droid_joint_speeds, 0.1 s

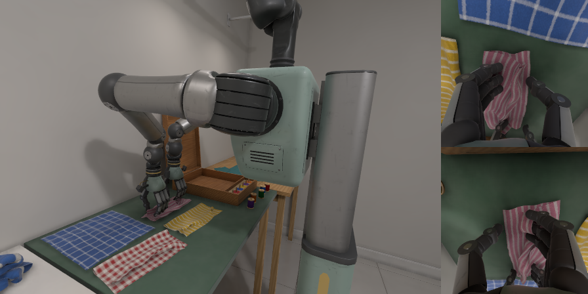R joints 100 23 -127 91 -56 8 -27, 554 -153 27, 1 0 -100, -100 -9 -1, 40, tips 0 -30 145, 23 28 147, 0 28 146, -23 27 146. L joints 97 4 -122 84 -59 10 -4, 526 1 25, 0 0 -100, 100 9 0, 39, tips 0 29 145, 23 -28 147, 0 -28 147, -23 -28 147. Torso joints 736. Base. Camera -90 622 437, 45 -88 -16, -88 -47 5

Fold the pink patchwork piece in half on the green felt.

[0.04, 0.00, 0.02, 0.03, -0.03, 0.02, 0.02, 0.69, 0.000, 0.000, 0.000, 0.000, 0.000, 0.000, 0.000, 0.000, 0.000, 0.000, 0.000, 0.000, 0.02, 0.02, 0.01, 0.03, -0.01, 0.01, 0.00, 0.69, 0.000, 0.000, 0.000, 0.000, 0.000, 0.000, 0.000, 0.000, 0.000, 0.000, 0.000, 0.000, 0.000, 0.000, 0.000, 0.00]
